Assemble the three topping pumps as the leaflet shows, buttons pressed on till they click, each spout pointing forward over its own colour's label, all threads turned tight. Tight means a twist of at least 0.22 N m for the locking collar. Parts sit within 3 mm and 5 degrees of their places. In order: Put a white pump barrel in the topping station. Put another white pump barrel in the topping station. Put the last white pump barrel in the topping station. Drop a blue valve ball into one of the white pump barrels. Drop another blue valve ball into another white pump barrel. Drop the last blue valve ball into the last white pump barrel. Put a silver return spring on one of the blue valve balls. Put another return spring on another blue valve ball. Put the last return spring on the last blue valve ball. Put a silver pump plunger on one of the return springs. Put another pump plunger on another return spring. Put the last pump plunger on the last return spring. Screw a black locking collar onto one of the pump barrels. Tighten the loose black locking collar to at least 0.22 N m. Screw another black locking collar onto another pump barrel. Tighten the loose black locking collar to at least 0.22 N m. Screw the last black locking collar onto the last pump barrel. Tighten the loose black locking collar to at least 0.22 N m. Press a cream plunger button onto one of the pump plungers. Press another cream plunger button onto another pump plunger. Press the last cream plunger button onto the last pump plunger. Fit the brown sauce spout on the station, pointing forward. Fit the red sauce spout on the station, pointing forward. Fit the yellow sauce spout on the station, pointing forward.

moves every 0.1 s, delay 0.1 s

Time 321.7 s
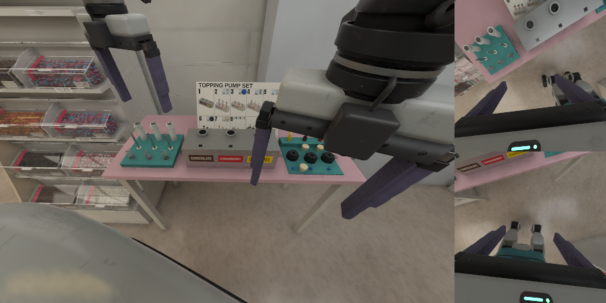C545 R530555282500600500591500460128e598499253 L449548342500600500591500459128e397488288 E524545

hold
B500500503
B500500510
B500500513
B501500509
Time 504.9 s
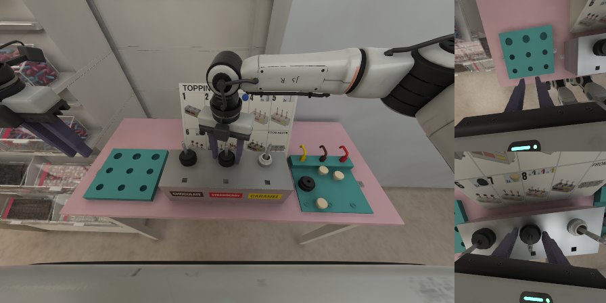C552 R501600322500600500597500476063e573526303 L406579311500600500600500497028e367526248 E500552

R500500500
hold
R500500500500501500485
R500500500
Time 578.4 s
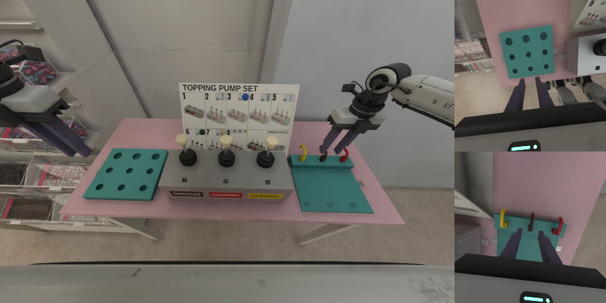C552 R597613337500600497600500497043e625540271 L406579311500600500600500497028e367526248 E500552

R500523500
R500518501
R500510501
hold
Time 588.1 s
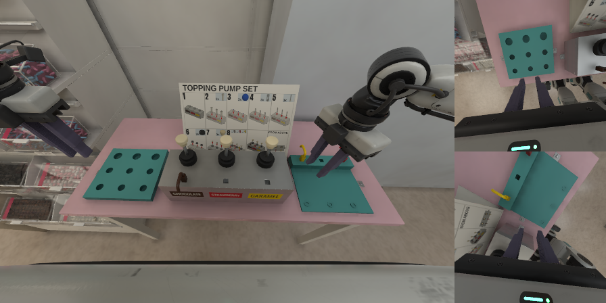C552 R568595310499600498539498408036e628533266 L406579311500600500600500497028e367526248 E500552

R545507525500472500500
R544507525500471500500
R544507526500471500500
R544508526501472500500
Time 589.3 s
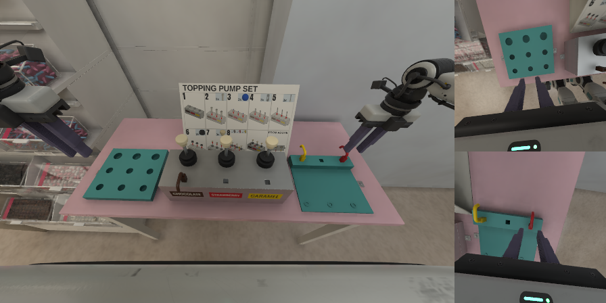C552 R617609337499600496600500496036e629537265 L406579311500600500600500497028e367526248 E500552

hold
hold
R500510500
R501520500
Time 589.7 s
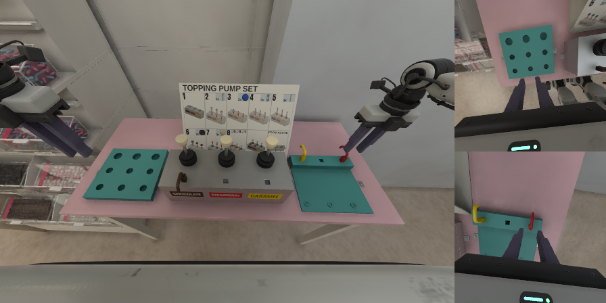C552 R616609337500600497600500497036e629537265 L406579311500600500600500497028e367526248 E500552

R501526500
R500526500
R500523500
R500518500
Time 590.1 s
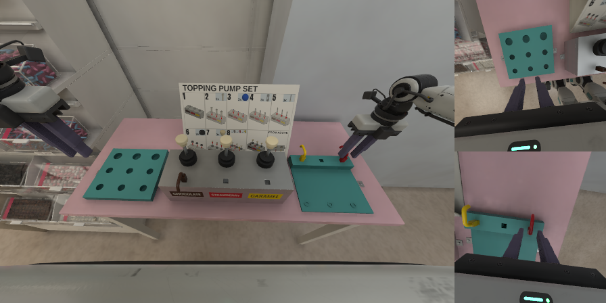C552 R617619337500600497600500496036e628540266 L406579311500600500600500497028e367526248 E500552

R500511500
hold
hold
hold
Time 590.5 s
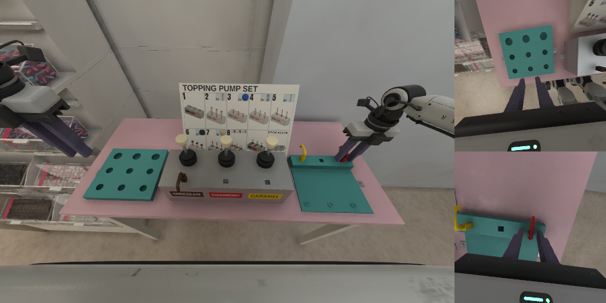C552 R617624337500600497600500496036e628542266 L406579311500600500600500497028e367526248 E500552

R500499500500500500464
hold
hold
hold
hold
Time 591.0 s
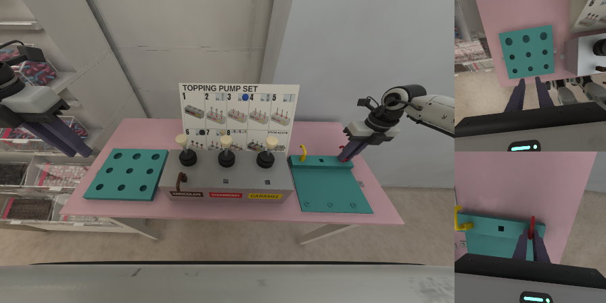C552 R617624337500600497600500496013e628541266 L406579311500600500600500497028e367526248 E500552

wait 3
R500494500
R500486500
R500480501
R498476500500502500500
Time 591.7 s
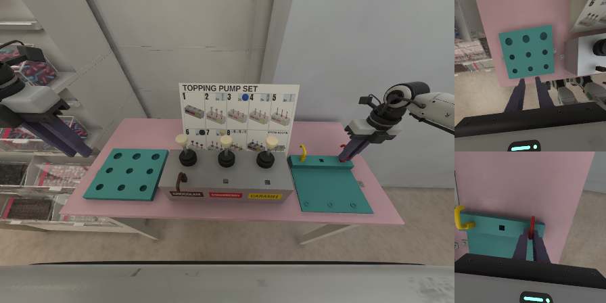C552 R617621337500600497600500496013e628541266 L406579311500600500600500497028e367526248 E500552

R488471494500514500500
R477469487500528500500
R466473480500534499500
R458478476500535499500
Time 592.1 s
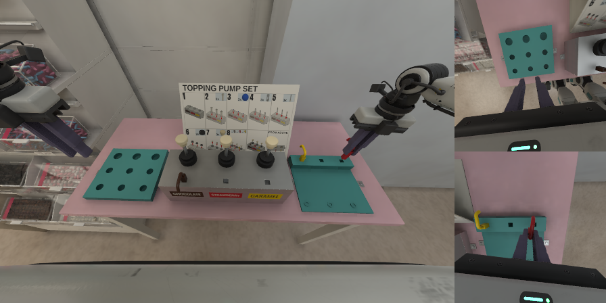C552 R612609334500600498597499475013e630537263 L406579311500600500600500497028e367526248 E500552

R455482474499535500500
R454483474499535501500e501493500
R453483474500535500500
R453483474500535500500
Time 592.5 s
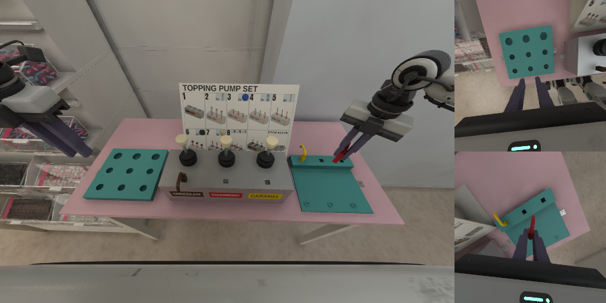C552 R593600324500600498571498430013e631535261 L406579311500600500600500497028e367526248 E500552

R453483474500535500500
R453484474500535501500
R453485474499535501500
R452486474499535500500e486491523
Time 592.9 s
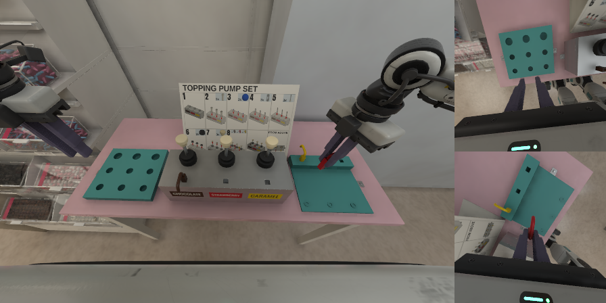C552 R572592312501600499525499403013e629532265 L406579311500600500600500497028e367526248 E500552

R451488476500535500500e479487528
R449490480500536500500
R447492488500536501500
R446492497500535501500
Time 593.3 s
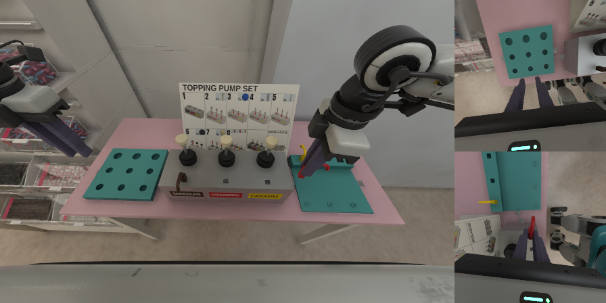C552 R551587302501600499472499404013e620528277 L406579311500600500600500497028e367526248 E500552

R445493502500535501500
R444495503500536500500
R444496503501536500500
R445497503502535501500e450487521
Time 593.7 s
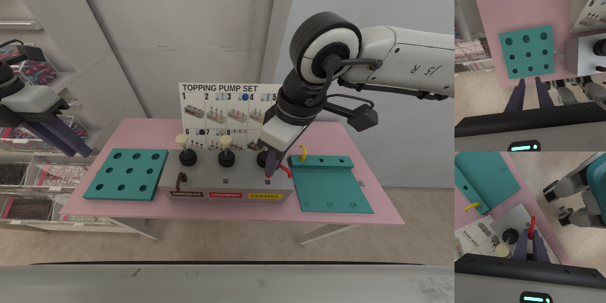C552 R527584302501600498427499431013e600523293 L406579311500600500600500497028e367526248 E500552

R448504503502538501500e453490516
R455512503501539501500e457497512
R470520503501533501500e474503507
R486522502501523501500e488508504
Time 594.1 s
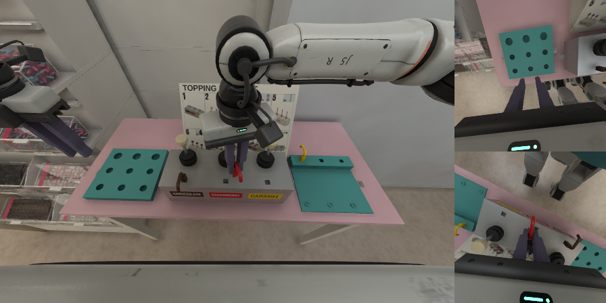C552 R504586303501600500402501481013e579519301 L406579311500600500600500497028e367526248 E500552

R496515501500512501500
R499506501500504501500
hold
hold
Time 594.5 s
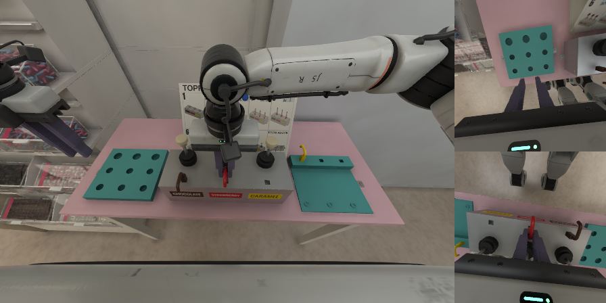C552 R500592303500600500400500503013e575522302 L406579311500600500600500497028e367526248 E500552

hold
R500504500
R500507499
R500508499
R500507500
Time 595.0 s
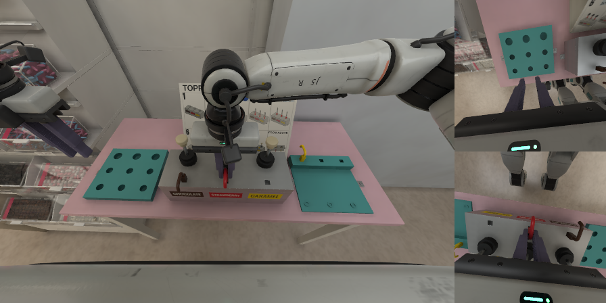C552 R500594303500600500400500503013e575523302 L406579311500600500600500497028e367526248 E500552

R500508500
R500510499
R500511499
R500510500
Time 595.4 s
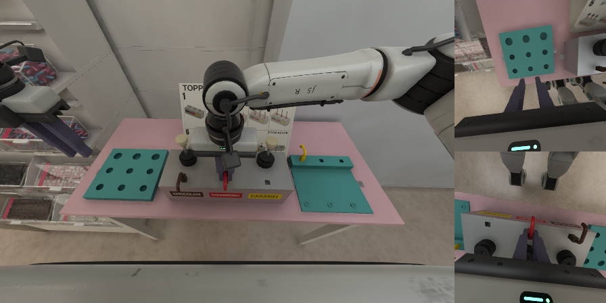C552 R500598303500600500400500503013e575525303 L406579311500600500600500497028e367526248 E500552

R500506500
hold
hold
R500501500500500500523
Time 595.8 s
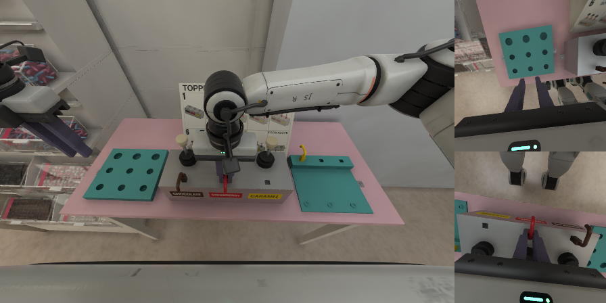C552 R500600303500600500400500503013e575526303 L406579311500600500600500497028e367526248 E500552

hold
hold
R500500500
hold
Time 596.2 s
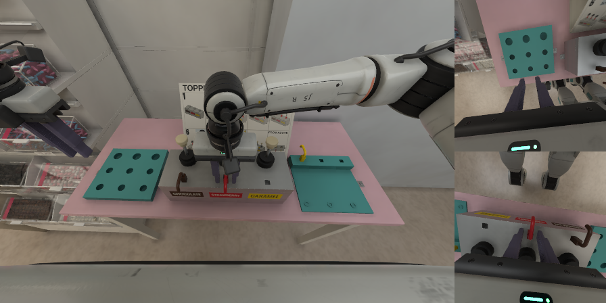C552 R500600303500600500400500503036e575526303 L406579311500600500600500497028e367526248 E500552

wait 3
R500489500
R500478500
R500469500
R502466500500498500500
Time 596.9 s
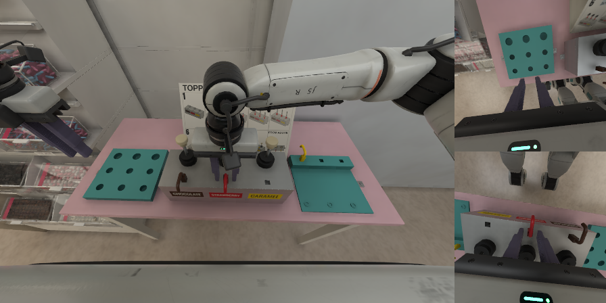C552 R500596303500600500400500503036e575524302 L406579311500600500600500497028e367526248 E500552

R508471500500486500500
R518481499499472499500
R530493498499464499500
R539502498499462500500
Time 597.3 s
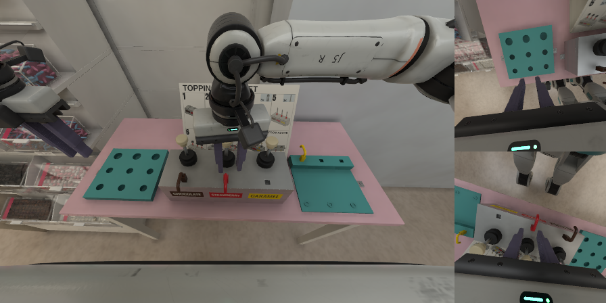C552 R505583303500600500402500481036e579519301 L406579311500600500600500497028e367526248 E500552

R544507498499461500500
R547510498500460500500
R547511497499459500500
R547510498499460500500
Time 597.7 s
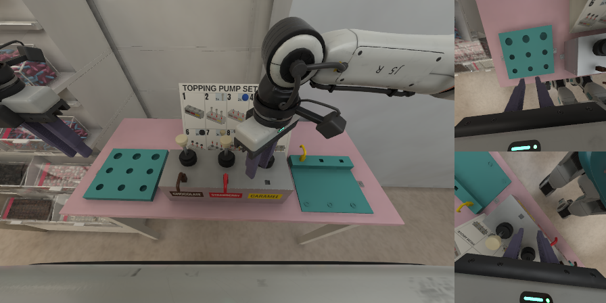C552 R523586302500600500429499430036e598524295 L406579311500600500600500497028e367526248 E500552

R546510500499460500500e538508472
R544510503500460500500
R540510510500460500500
R537510517499459499500
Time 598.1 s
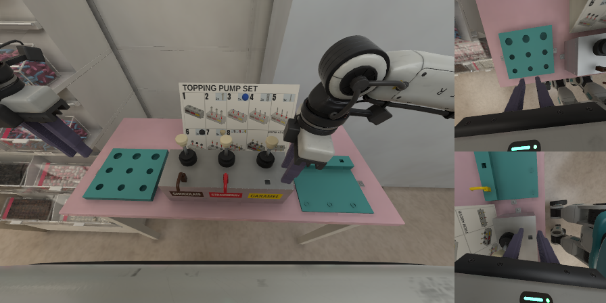C552 R543590302499600499482499402036e616529282 L406579311500600500600500497028e367526248 E500552

R533510525499459499500
R530510532500460500500
R528511536500460501500
R527511538500460500500
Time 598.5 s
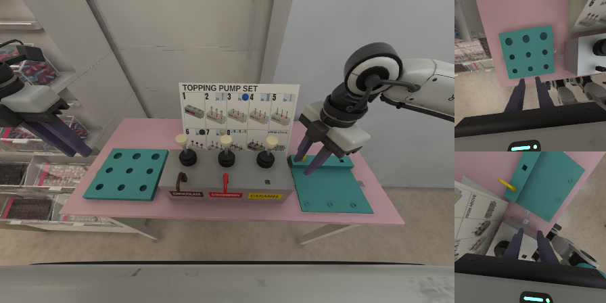C552 R558594312500600498542498409036e623533275 L406579311500600500600500497028e367526248 E500552

R526512539500459500500e497501505
R525512539500459501500
R523515536501460501500
R520518530501462500500
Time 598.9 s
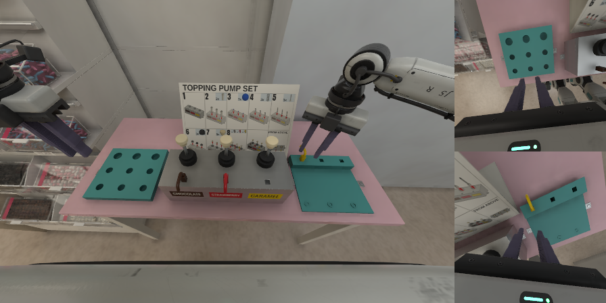C552 R570600329499600497586499450036e622534276 L406579311500600500600500497028e367526248 E500552

R513519520501469500500
R505517510501478500500
R501510504501489500500
R500503501
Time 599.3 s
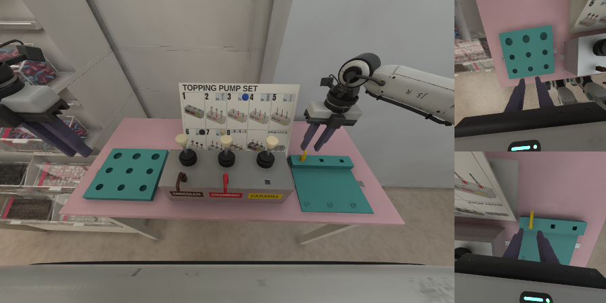C552 R576608338500600497600500494036e619538278 L406579311500600500600500497028e367526248 E500552

hold
R499500500500500500500
hold
R500501500
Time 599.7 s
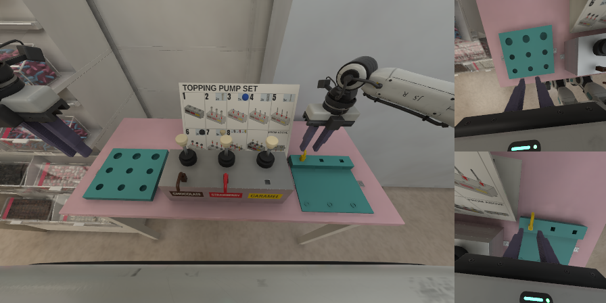C552 R576608338500600497600500497036e619538279 L406579311500600500600500497028e367526248 E500552

R501510500
R501519500
R500525500
R500526500
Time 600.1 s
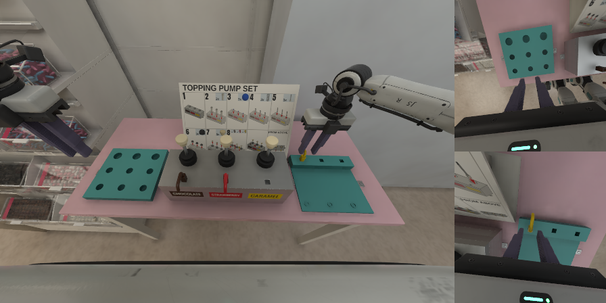C552 R577614338500600497600500497036e619539279 L406579311500600500600500497028e367526248 E500552

R500523500
R500518500
R500510500
R500503500
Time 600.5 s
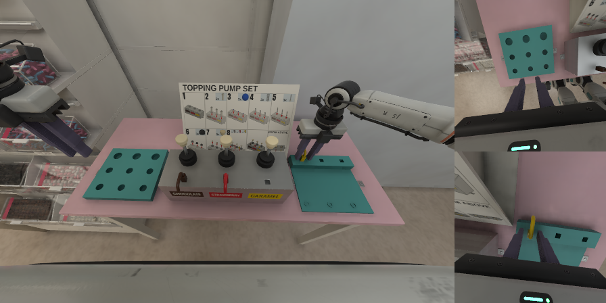C552 R577623338500600497600500497036e618543279 L406579311500600500600500497028e367526248 E500552

hold
hold
R500500500500500500464
hold
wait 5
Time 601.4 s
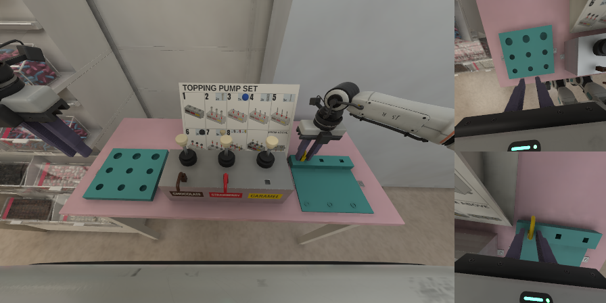C552 R577623338500600497600500497019e618544279 L406579311500600500600500497028e367526248 E500552

hold
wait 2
R500493500
R500486500
R500480500
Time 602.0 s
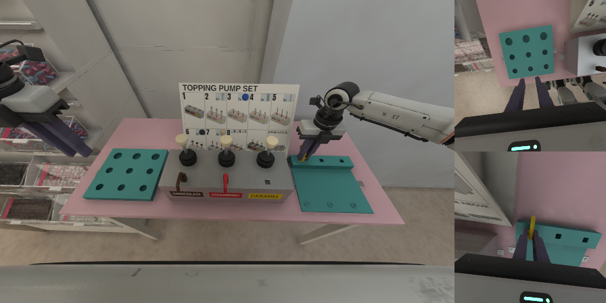C552 R577622338500600497600500497013e618543279 L406579311500600500600500497028e367526248 E500552

R500476500500503500500
R498471497500516499500
R494467492500531499500e504485497
R490467486500538499500
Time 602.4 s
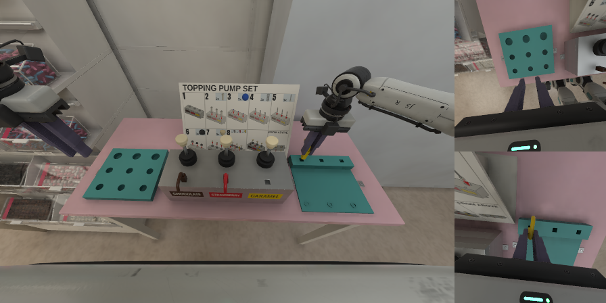C552 R576612338500600498599500486013e619540278 L406579311500600500600500497028e367526248 E500552

R488469483500539499500
R487472480500539499500
R485473478500540500500
R483477476500540500500
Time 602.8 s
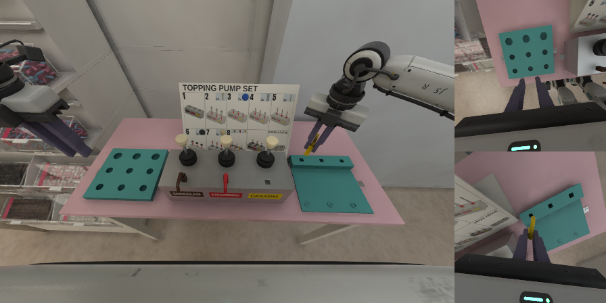C552 R571598331501600498575499434013e621534276 L406579311500600500600500497028e367526248 E500552

R483481474500540500500
R481485472499540500500e500491499
R480488470499540500500e499491500
R479491469500539499500e499494501
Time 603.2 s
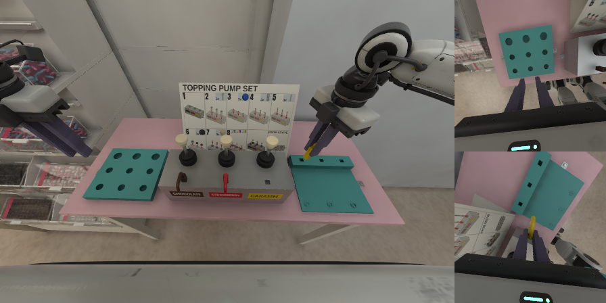C552 R563589319500600499524499403013e623531275 L406579311500600500600500497028e367526248 E500552

R478493470500540500500e498495502
R476494473500540500500e495492506
R474494477500540500500
R471494483500540500500
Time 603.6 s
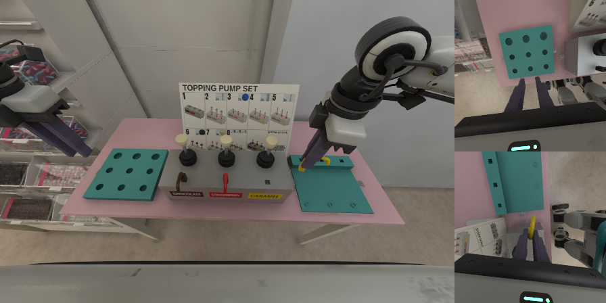C552 R554586306500600499465500406013e621528276 L406579311500600500600500497028e367526248 E500552

R468494490500540500500
R467496497500540500500
R469500501500540501500
R475509502501539501500
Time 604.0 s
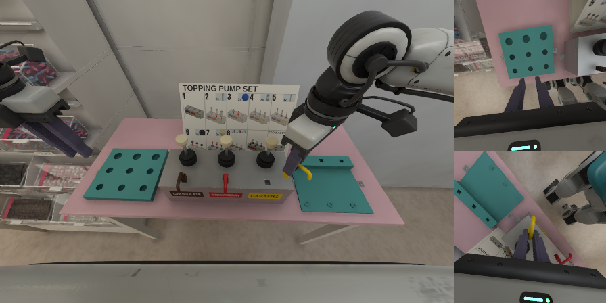C552 R540584301501600499418500443013e612524285 L406579311500600500600500497028e367526248 E500552

R483516502501537500500e486498510
R490518501501530500500e492501506
R496516501501521501500
R499510500500511501500
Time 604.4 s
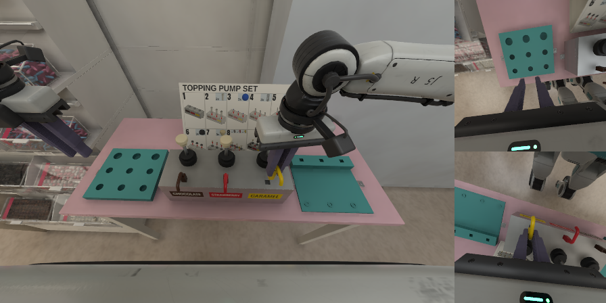C552 R532589302501600500400501493013e606524290 L406579311500600500600500497028e367526248 E500552

R500504500
R500501500
hold
hold
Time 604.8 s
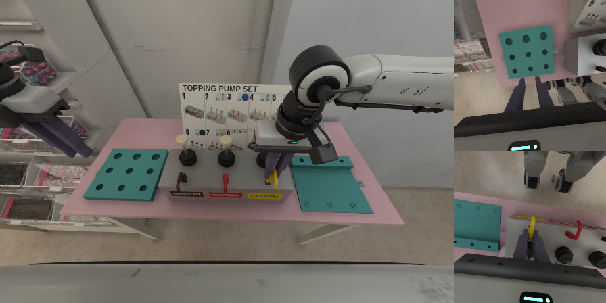C552 R532592302500600500400500503013e606525290 L406579311500600500600500497028e367526248 E500552

R500503500
R500507500
R500508500
R500507500
R500508499
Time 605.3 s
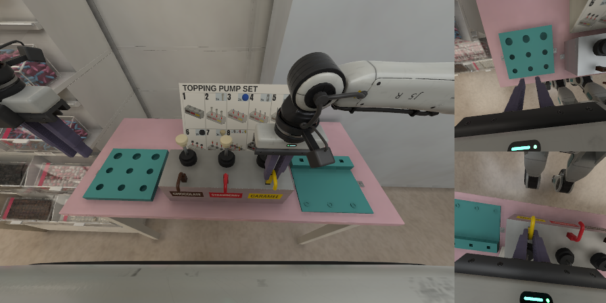C552 R532594302500600500400500503013e606526290 L406579311500600500600500497028e367526248 E500552

R500510499
R500511500
R500510500
R500506499
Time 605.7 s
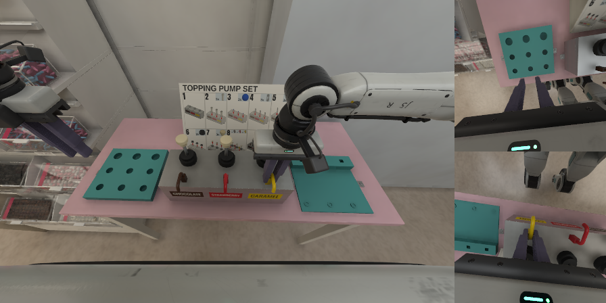C552 R532599302500600500400500503013e606529290 L406579311500600500600500497028e367526248 E500552

hold
hold
R500500500500500500523
hold
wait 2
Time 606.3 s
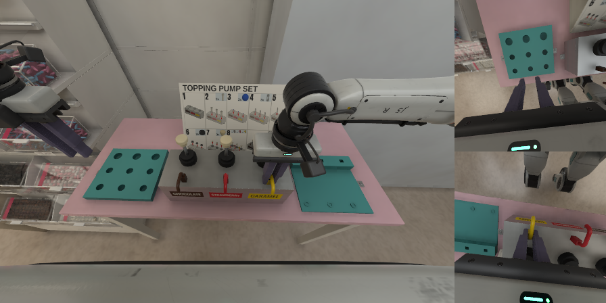C552 R532600302500600500400500503013e606529290 L406579311500600500600500497028e367526248 E500552

hold
hold
hold
hold
R500490500
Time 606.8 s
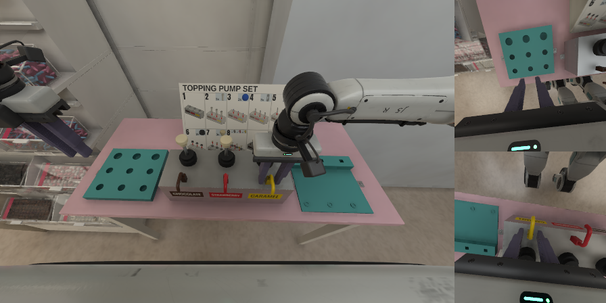C552 R532600302500600500400500503036e606529290 L406579311500600500600500497028e367526248 E500552

R500478500
R500468500
R501463500
R509459500
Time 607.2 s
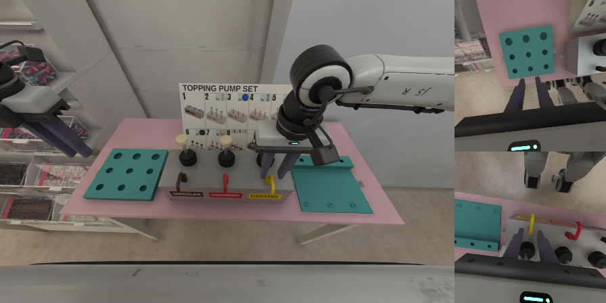C552 R532590302500600501400500503036e606526290 L406579311500600500600500497028e367526248 E500552

R518457499
R526456499e519480480
R532457499
R534458499
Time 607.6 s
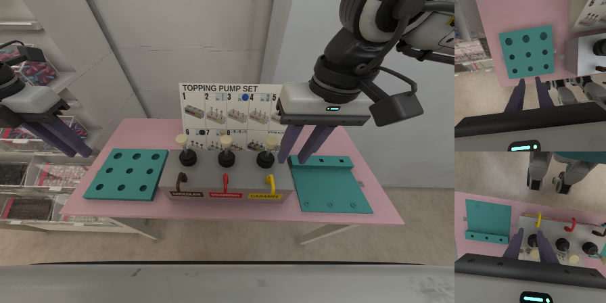C552 R541570301499600501400499503036e611517284 L406579311500600500600500497028e367526248 E500552

R533462498499500499500e517486477
R528475499e514488479
R521490499e511496485
R511498500e506500493
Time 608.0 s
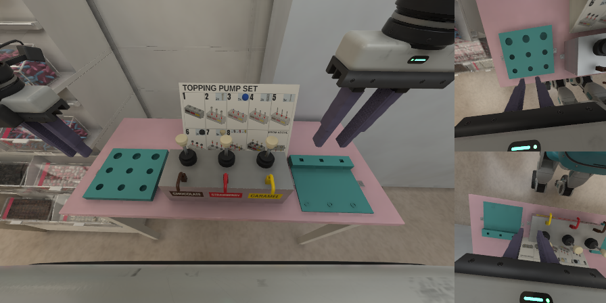C552 R554557301499600500400499503036e619511274 L406579311500600500600500497028e367526248 E500552

hold
hold
hold
hold
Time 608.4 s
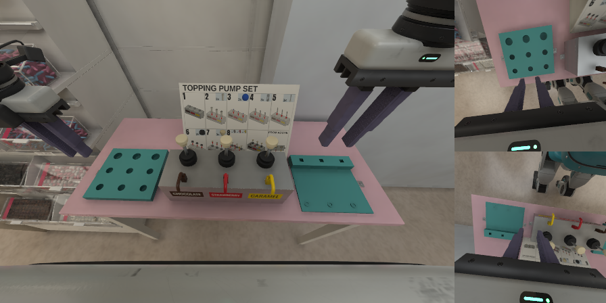C552 R555557301500600500400500503036e621512272 L406579311500600500600500497028e367526248 E500552

hold
hold
hold
hold
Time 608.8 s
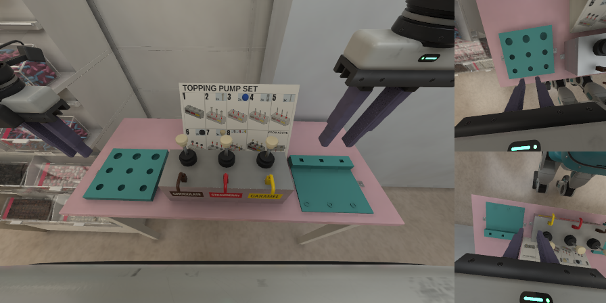C552 R555557301500600500400500503036e621512272 L406579311500600500600500497028e367526248 E500552

hold
hold
